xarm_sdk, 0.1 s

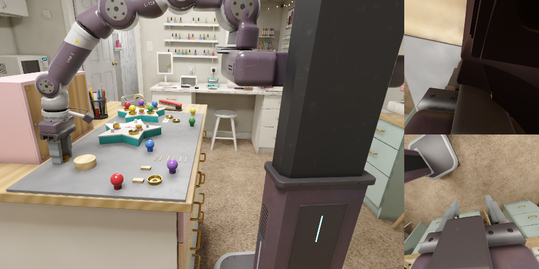R 348 -257 178, 0 0 -100, 98 -22 0, 63. L 47 712 23, 1 6 -100, 99 -14 0, 38. Base. Camera -646 351 348, 93 -10 -35, -10 -100 2
right.set_servo_cartesian([348.3, -257.1, 178.3, -180.0, 0.2, 77.3])
right.set_gripper_position(572)
left.set_servo_cartesian([47.1, 712.3, 22.9, 179.8, -3.6, 81.9])
left.set_gripper_position(343)
base.move(0.0, 0.0, 0.0)

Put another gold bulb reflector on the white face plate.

right.set_servo_cartesian([348.4, -257.2, 178.2, -179.9, 0.2, 77.3])
left.set_servo_cartesian([51.3, 709.2, 32.6, 179.8, -3.5, 80.9])
left.set_gripper_position(280)
